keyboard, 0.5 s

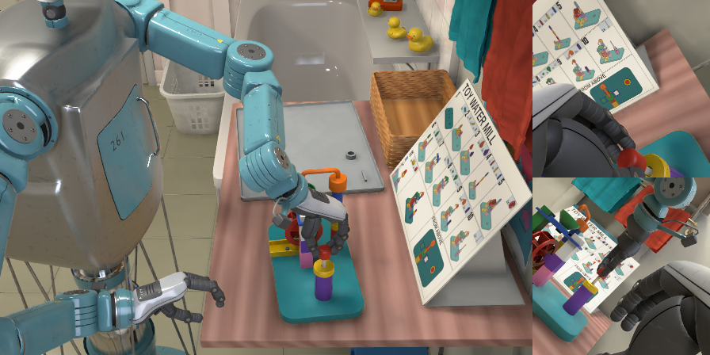R -138 831 756, 64 74 19, 71 -67 21, 36, tips 15 21 125, 21 72 125, 5 73 126. L 79 788 852, -1 100 -3, -95 -2 -30, 16, tips 15 -30 124, 20 -62 126, 4 -60 125. Base. Camera 930, -2 59 81, 100 4 0

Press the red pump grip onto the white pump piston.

R> x1 L> f2 x15 thumb 0 -2 -1 index 0 2 -1 middle 1 1 0
